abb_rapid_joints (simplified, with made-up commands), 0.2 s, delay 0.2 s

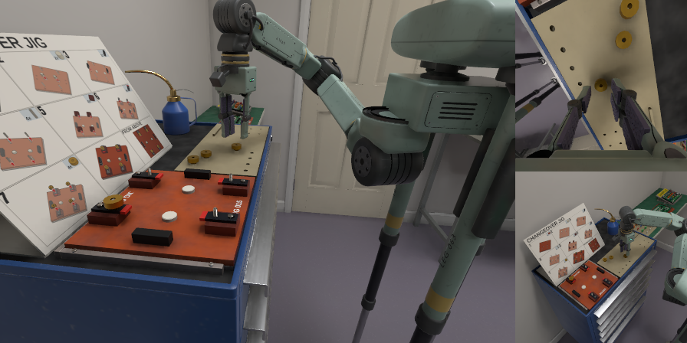R joints 73 110 -56 115 -56 110 -16, 571 -60 66, 0 0 -100, 94 -35 0, 33. Torso joints 575. Base. Camera 448 582 260, 9 -90 -43, -99 -11 3
MoveAbsJ [73.3,109.7,-56.4,114.7,-56.1,109.6,-16.1], v10, fine, tool0;
g_MoveTo 33.3;
Set_torso [574.9];
Set_base [0.0,0.0,0.0];

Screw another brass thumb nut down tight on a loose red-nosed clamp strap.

MoveAbsJ [73.7,108.0,-58.1,117.3,-57.8,107.9,-15.6], v60, fine, tool0;
Set_base [-0.2,-0.2,0.0];
